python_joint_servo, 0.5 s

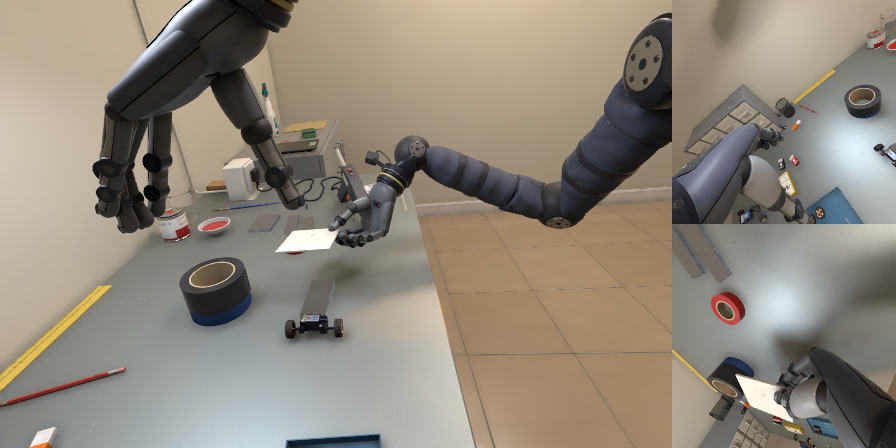R joints 2 34 16 109 69 -75 142, 542 -328 98, 78 63 0, 0 0 -100, 0, tips 16 41 124, 20 55 126, 5 53 125, -12 48 121, -27 50 109. L joints 105 23 -81 94 70 -91 70, 573 34 315, 0 0 -100, -100 0 0, 96, tips 15 12 123, 21 -106 124, 4 -106 125, -13 -107 122, -28 -104 102. Torso joints 608. Camera 444 285 410, 14 -89 -43, -99 -9 -12
right.servo_j([0.032, 0.594, 0.287, 1.903, 1.211, -1.306, 2.484])
right.gripper.move(0.000)
right.move_thumb(0.016, 0.041, 0.124)
right.move_index(0.020, 0.055, 0.126)
right.move_middle(0.005, 0.053, 0.125)
right.move_ring(-0.012, 0.048, 0.121)
right.move_little(-0.027, 0.050, 0.109)
left.servo_j([1.841, 0.395, -1.422, 1.647, 1.226, -1.595, 1.223])
left.gripper.move(0.096)
left.move_thumb(0.015, 0.012, 0.123)
left.move_index(0.021, -0.106, 0.124)
left.move_middle(0.004, -0.106, 0.125)
left.move_ring(-0.013, -0.107, 0.122)
left.move_little(-0.028, -0.104, 0.102)
torso.move(0.608)

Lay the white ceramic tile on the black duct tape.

right.servo_j([0.392, 0.479, 0.016, 1.671, 0.928, -1.235, 2.660])
right.move_thumb(0.019, 0.072, 0.107)
right.move_index(0.020, 0.034, 0.116)
right.move_middle(0.004, 0.042, 0.119)
right.move_ring(-0.012, 0.047, 0.120)
right.move_little(-0.028, 0.051, 0.109)
left.servo_j([1.841, 0.396, -1.422, 1.648, 1.226, -1.595, 1.222])
